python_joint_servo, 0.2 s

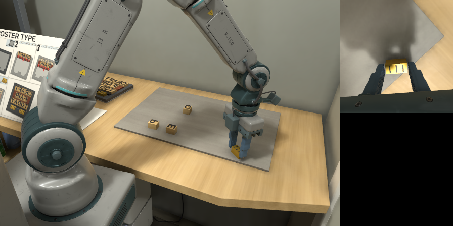R joints 48 27 -8 113 5 41 -9, 330 -373 34, 0 0 -100, -76 -64 0, 40. Torso joints 485. Base. Camera -306 -354 503, 83 24 -51, 28 -96 2
arm.servo_j([0.833, 0.465, -0.136, 1.971, 0.091, 0.710, -0.153])
arm.gripper.move(0.040)
torso.move(0.485)
base.move(0.000, 0.000, 0.000)

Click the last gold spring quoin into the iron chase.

arm.gripper.move(0.027)
